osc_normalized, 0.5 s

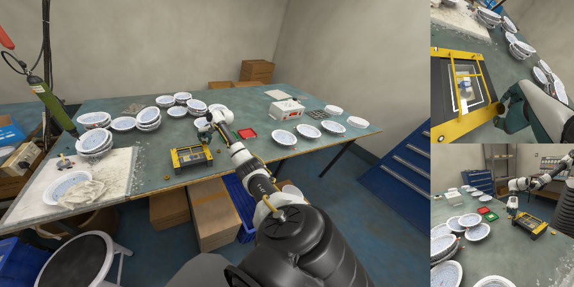R 574 -499 87, 0 0 -100, 96 29 0, 18, tips 15 24 124, 15 70 126, 7 43 74, -10 40 67, -21 40 60. Base. Head -45 38. Camera 88 -66 643, 51 -55 -66, -70 -71 5

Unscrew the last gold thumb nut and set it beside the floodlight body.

[0.003, 0.001, -0.002, 0.000, 0.000, 0.000, 1.00, 0.002, 0.013, -0.001, 0.002, -0.032, 0.000, 0.000, 0.000, 0.000, 0.000, 0.000, 0.000, -0.001, 0.000, -0.007, 0.000, 0.000, 0.000, 0.000, 0.000]
